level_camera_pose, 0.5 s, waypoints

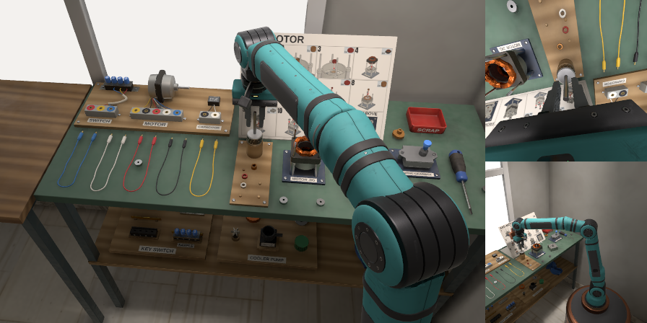R 23 754 813, 0 100 0, -100 0 9, 22. Camera 882, -1 75 67, 100 1 0
R506688453500600500400500509022

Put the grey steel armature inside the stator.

R506690453500600500400500509000
